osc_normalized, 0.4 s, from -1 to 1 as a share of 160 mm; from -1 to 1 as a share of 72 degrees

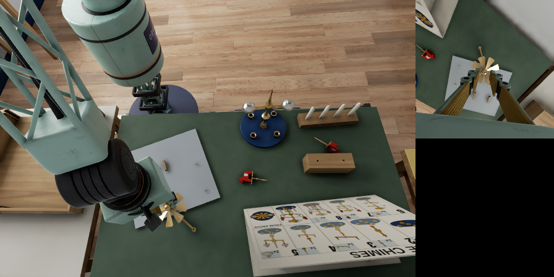R 275 -708 949, 1 1 -100, -87 -49 -1, 32. Camera 466 -801 1602, -10 41 -91, 99 3 -10

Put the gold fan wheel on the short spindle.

[-0.005, -0.004, -0.012, 0.000, 0.000, 0.000, 0.63]
